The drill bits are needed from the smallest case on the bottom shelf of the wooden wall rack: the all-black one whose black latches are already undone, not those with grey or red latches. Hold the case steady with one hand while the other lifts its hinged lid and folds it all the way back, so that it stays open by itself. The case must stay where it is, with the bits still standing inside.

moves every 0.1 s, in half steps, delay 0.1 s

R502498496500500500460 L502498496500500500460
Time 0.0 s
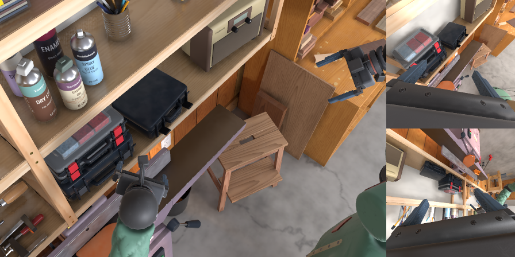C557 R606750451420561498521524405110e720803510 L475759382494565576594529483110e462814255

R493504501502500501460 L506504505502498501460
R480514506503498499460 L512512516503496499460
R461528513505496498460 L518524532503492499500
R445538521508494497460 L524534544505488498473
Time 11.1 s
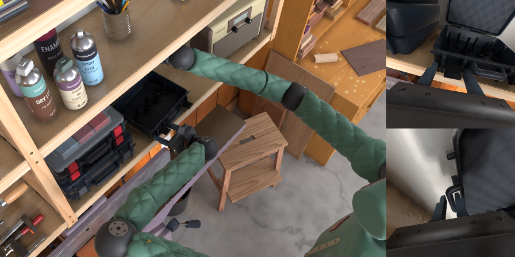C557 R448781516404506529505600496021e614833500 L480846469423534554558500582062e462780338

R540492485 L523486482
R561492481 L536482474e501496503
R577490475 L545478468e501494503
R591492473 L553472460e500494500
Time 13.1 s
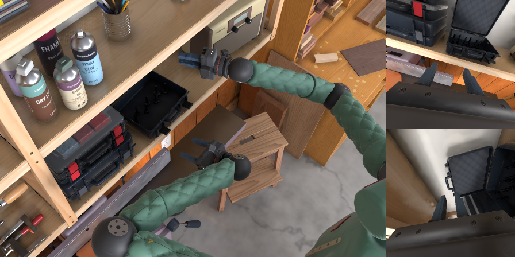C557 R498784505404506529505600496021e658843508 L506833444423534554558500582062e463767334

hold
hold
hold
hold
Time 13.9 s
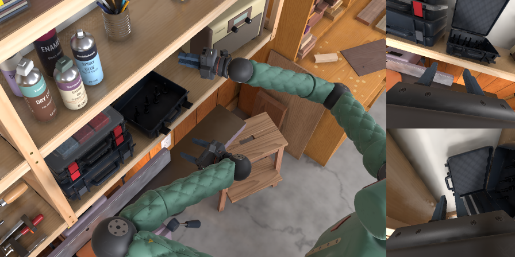C557 R498784505404506529505600496021e658843508 L506833444423534554558500582062e463767335

done
